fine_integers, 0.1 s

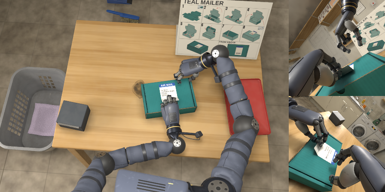R 606 -266 872, 1 9 -100, 5 99 9, 35, tips 15 22 124, 23 72 125, 6 71 125, -10 40 66, -21 39 59. L 529 -186 839, 78 -1 -63, -63 1 -78, 0, tips 14 -42 123, 23 -52 125, 6 -53 125, -11 -43 56, -22 -42 51. Base. Camera 26 3 2124, 39 -5 -92, -15 -99 -1
60638,-26642,87248,806,31304,1433,3456,1487,2200,12450,2335,7184,12544,634,7127,12511,-952,4011,6630,-2133,3936,5950,52853,-18594,83920,-16805,17022,-8125,0,1447,-4151,12323,2311,-5237,12484,589,-5271,12452,-1052,-4287,5608,-2213,-4180,5116,0,0,0

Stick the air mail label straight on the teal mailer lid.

59496,-22419,86221,256,31338,606,3467,1515,2230,12456,2333,7165,12570,632,7126,12515,-953,4014,6644,-2104,3941,5940,52850,-18585,83927,-16812,17022,-8132,0,1543,-5081,12003,2172,-4604,12224,551,-4680,12147,-1070,-4304,5573,-2172,-4185,5128,-1,0,5
